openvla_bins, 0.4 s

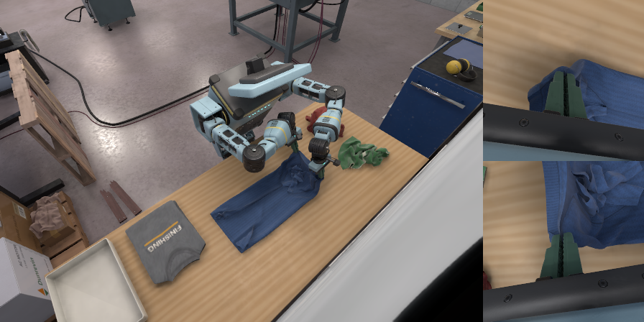R 299 -61 1351, 36 72 60, -74 61 -29, 3. L 407 72 1251, 29 66 69, -74 61 -28, 3. Base. Camera 1207, -3 -60 -80

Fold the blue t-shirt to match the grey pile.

101 117 81 125 138 115 0 102 117 81 124 139 113 10 128 128 128
